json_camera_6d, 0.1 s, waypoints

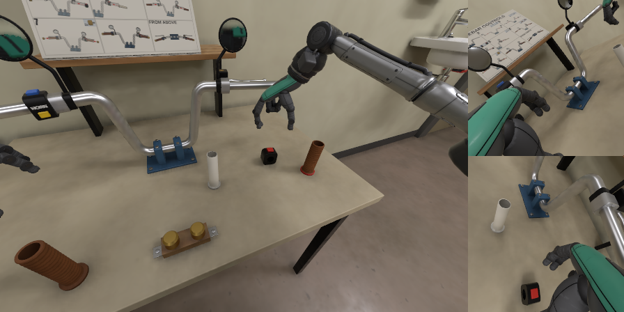R 118 -92 502, 14 82 56, -88 -15 44, 75, tips 15 2 124, 23 91 125, 6 92 126, -10 40 66, -21 39 60. L -384 56 292, 10 40 91, -24 90 -36, 66, tips 15 -6 124, 23 -87 126, 7 -87 125, -10 -41 66, -22 -39 59. Base. Head -6 26. Camera 425, 2 -77 -64
{"right": {"position": [0.118, -0.092, 0.502], "rotation": [-0.450, 0.553, -0.701, -0.882, -0.154, 0.445], "gripper": 0.075, "thumb": [0.015, 0.002, 0.124], "index": [0.023, 0.091, 0.125], "middle": [0.006, 0.092, 0.126], "ring": [-0.010, 0.040, 0.066], "little": [-0.021, 0.039, 0.060]}, "left": {"position": [-0.384, 0.056, 0.292], "rotation": [0.965, 0.181, -0.189, -0.240, 0.900, -0.365], "gripper": 0.066, "thumb": [0.015, -0.006, 0.124], "index": [0.023, -0.087, 0.126], "middle": [0.007, -0.087, 0.125], "ring": [-0.010, -0.041, 0.066], "little": [-0.022, -0.039, 0.059]}, "base": [0.000, 0.000, 0.000], "head": [-0.100, 0.451]}

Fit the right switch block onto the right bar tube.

{"right": {"position": [0.120, -0.074, 0.534], "rotation": [-0.080, 0.718, -0.692, -0.995, -0.017, 0.098], "gripper": 0.076, "thumb": [0.015, 0.002, 0.124], "index": [0.023, 0.091, 0.125], "middle": [0.007, 0.092, 0.126], "ring": [-0.010, 0.040, 0.066], "little": [-0.021, 0.039, 0.060]}, "left": {"position": [-0.384, 0.056, 0.292], "rotation": [0.965, 0.177, -0.191, -0.238, 0.900, -0.365], "gripper": 0.067, "thumb": [0.015, -0.005, 0.124], "index": [0.023, -0.087, 0.126], "middle": [0.006, -0.088, 0.125], "ring": [-0.010, -0.041, 0.067], "little": [-0.022, -0.039, 0.059]}, "base": [0.000, 0.000, 0.000], "head": [-0.097, 0.451]}
